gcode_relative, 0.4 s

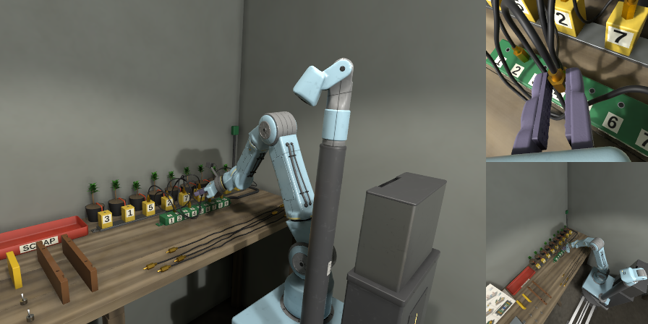R 595 32 100, 72 55 -42, 60 -80 0, 13. Base. Camera -342 725 510, 68 -69 -23, -70 -71 5

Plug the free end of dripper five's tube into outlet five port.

G91 G1 X17.3 Y-13.3 Z-28.3 A0.5 B0.6 C0.0 S0.0
